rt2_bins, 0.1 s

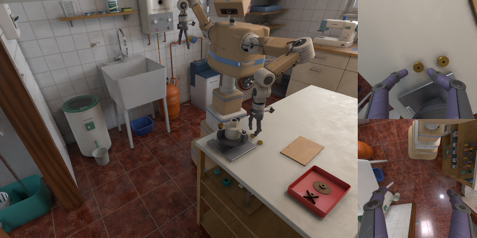R 337 -83 387, 0 0 -100, 0 100 0, 126, tips 0 -74 146, 0 74 147. L 219 555 41, 0 0 -100, 29 96 0, 41, tips 0 29 146, 0 -28 146. Base. Camera 898 1208 702, -30 -78 -55, -92 39 -5

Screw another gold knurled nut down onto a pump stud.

0 128 128 128 128 128 128 0 128 128 128 128 128 128 129 129 128 128 128 128 173 128 128 128 128 128 128 128 128 128
